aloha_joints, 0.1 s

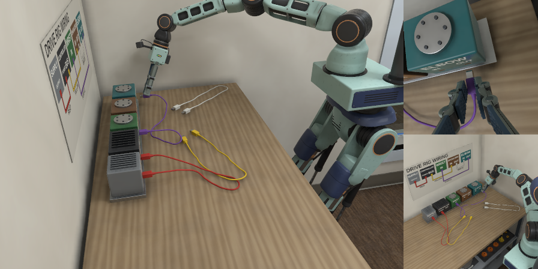R joints 46 75 44 45 -24 54 -26, 725 -295 68, 39 20 -90, 6 -98 -19, 16. Torso joints 383. Base. Camera 736 1088 649, -14 -85 -51, -98 19 -3
[0.801, 1.316, 0.769, 0.778, -0.420, 0.943, -0.450, 0.11, 0.383, 0.000, 0.000, 0.000]

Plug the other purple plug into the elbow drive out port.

[0.794, 1.323, 0.769, 0.763, -0.420, 0.949, -0.451, 0.00, 0.383, 0.000, 0.000, 0.000]
